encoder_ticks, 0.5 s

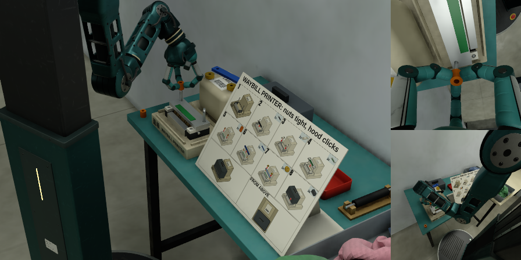R joints -10 -1 118 -41 -105 -116, 381 -19 131, 0 -1 -100, -34 94 -1, 15, tips 0 -15 135, 14 8 135, -14 8 135. Torso joints 758. Base. Camera -843 -955 994, 68 49 -55, 59 -81 0
1933,2042,3394,1578,856,733,15,0,-15,135,14,8,135,-14,8,135,758,0,0,2048

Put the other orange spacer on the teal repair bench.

1867,2123,3284,1596,900,726,0,0,-12,133,8,4,130,-7,4,131,758,0,0,2048
